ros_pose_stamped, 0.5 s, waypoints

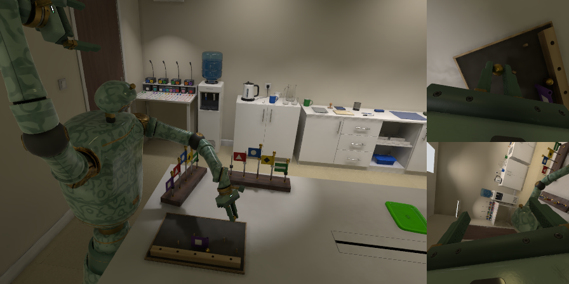R 207 -247 894, 25 95 -21, 46 -31 -84, 110. L 611 38 113, 37 -21 -90, -49 -87 0, 20. Base. Camera 685 -914 901, -17 90 -40, 98 20 3
right_pose: {position: {x: 0.2073, y: -0.2466, z: 0.8942}, orientation: {x: -0.770, y: -0.112, z: -0.245, w: 0.579}}
right_gripper: {position: 0.1100}
left_pose: {position: {x: 0.6110, y: 0.0384, z: 0.1127}, orientation: {x: 0.944, y: -0.248, z: 0.212, w: 0.055}}
left_gripper: {position: 0.0196}
base: {forward: 0.0000, left: 0.0000, turn_left: 0.000}

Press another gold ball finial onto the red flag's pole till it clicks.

right_pose: {position: {x: 0.2075, y: -0.2462, z: 0.8942}, orientation: {x: -0.770, y: -0.112, z: -0.245, w: 0.578}}
left_pose: {position: {x: 0.6024, y: 0.2231, z: 0.1951}, orientation: {x: 0.969, y: -0.119, z: 0.216, w: 0.024}}
left_gripper: {position: 0.0005}
